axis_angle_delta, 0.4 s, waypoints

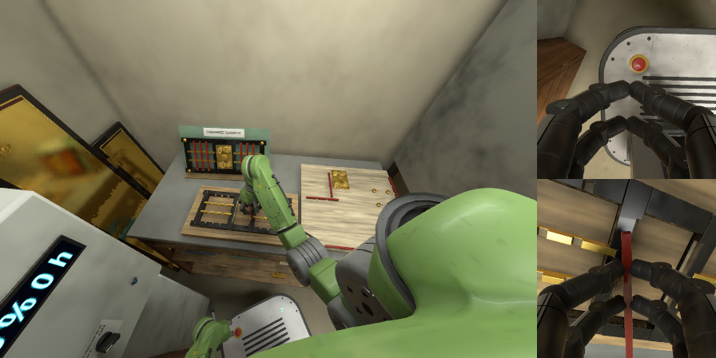R 489 -106 836, 5 14 -99, 15 98 14, 1, tips 18 -8 146, 18 10 146, -18 10 146, -18 -8 146. L 159 157 492, 0 0 -100, 0 -100 0, 0, tips 18 9 146, 18 -4 146, -18 -6 146, -18 7 146. Base. Head -22 50. Camera 102 -29 1499, 59 -24 -77, -38 -92 0

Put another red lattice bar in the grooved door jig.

right position: 2.9 9.2 -0.3; rotation: 0.20 0.09 -0.98 15.9; gripper: 0.0; thumb: 0.0 2.6 -1.7; index: 0.0 -3.8 -2.6; middle: 0.0 -3.7 -2.5; ring: 0.0 3.6 -2.5
left position: 0.0 0.0 0.0; thumb: 0.0 -0.3 -0.1; index: 0.0 0.4 -0.2; middle: 0.0 0.4 -0.1; ring: 0.0 -0.3 -0.2
